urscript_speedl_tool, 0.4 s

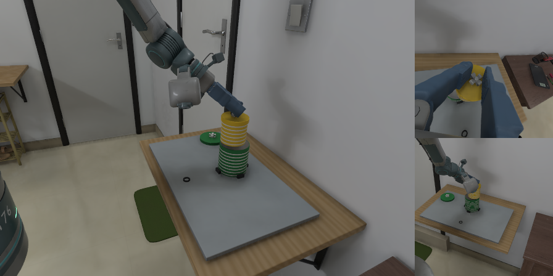R 95 239 626, 80 59 -12, -5 -12 -99, 24. Camera 477, 2 46 89, 100 -4 0

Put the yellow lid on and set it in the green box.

speedl(in_tool([-0.092, -0.073, 0.092, 0.00, 0.00, 0.00]), a=5)
rq_move(211)
